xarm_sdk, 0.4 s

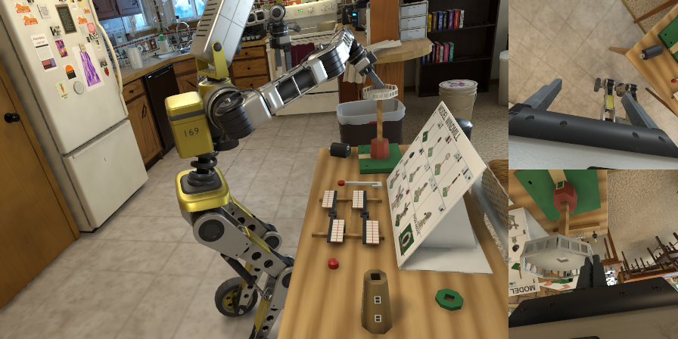R 612 -9 271, 51 -27 -82, 47 88 0, 3. L 384 339 338, 0 0 -100, 0 -100 0, 110. Base. Camera -102 -1128 624, 17 88 -43, 95 -26 -16
right.set_servo_cartesian([612.0, -8.7, 271.4, 179.9, 35.0, 152.0])
right.set_gripper_position(21)
left.set_servo_cartesian([384.4, 339.5, 338.3, -180.0, 0.0, 0.0])
left.set_gripper_position(850)
base.move(0.0, 0.0, 0.0)

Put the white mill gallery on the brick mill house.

right.set_servo_cartesian([609.9, -9.7, 258.4, 179.9, 35.0, 152.0])
right.set_gripper_position(0)
base.move(-0.1, 0.0, 0.0)
